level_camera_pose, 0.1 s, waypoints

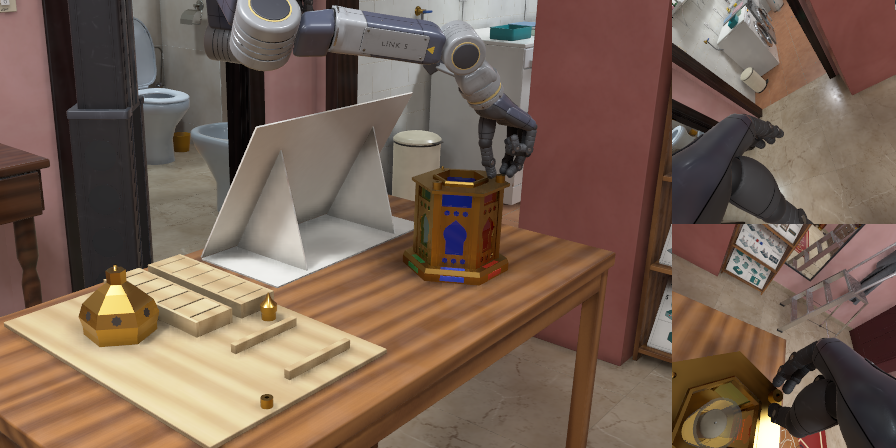R 278 370 1352, -1 100 -2, 86 1 51, 17, tips 15 30 125, 23 63 126, 6 63 126, -10 40 66, -22 40 59. L -96 198 2167, 0 100 0, -48 0 -88, 96, tips 15 12 123, 21 -106 124, 4 -106 125, -13 -107 122, -28 -104 102. Base. Camera 553, 0 33 94, 100 -1 0
R570592588499600498586501551017t500500500i500500500m500500500r500500500l500500500 L476550792500600500452500412096t500500500i500500500m500500500r500500500l500500500 B500500500

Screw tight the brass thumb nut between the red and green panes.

R570593588500600499551501586017t499499500i501500500l501500501 L476550792500600501451501413096
